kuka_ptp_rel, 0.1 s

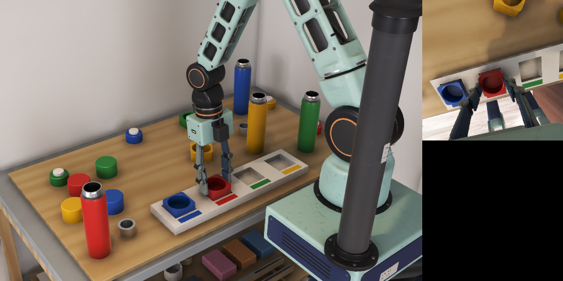R joints -5 32 5 124 -6 31 16, 388 55 68, -11 -3 -99, -1 -100 3, 58. Torso joints 389. Base. Camera -491 762 864, 67 -53 -52, -61 -79 1

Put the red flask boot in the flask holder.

PTP_REL {A1 0.76, A2 0.60, A3 0.35, A4 -0.41, A5 0.44, A6 0.07, A7 -0.86}
GRIP(48.7)
